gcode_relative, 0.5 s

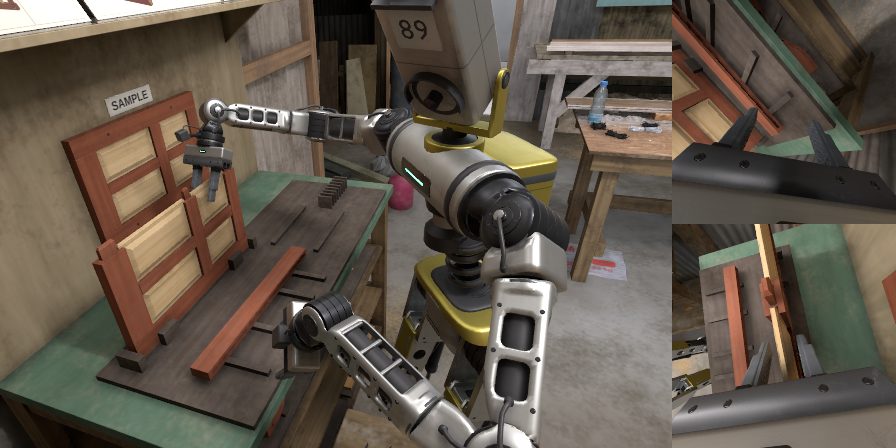R 505 -368 1078, 30 43 -85, 82 -58 -1, 36. L 396 68 940, 33 -52 -79, 19 86 -48, 71. Base. Camera 423 644 1548, -21 -83 -51, -96 27 -5

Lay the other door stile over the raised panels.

T1 G91 G1 X-10.4 Y-15.6 Z46.1
T2 G91 G1 X24.9 Y-60.5 Z-6.0 A3.9 B30.0 C10.6 S71.4
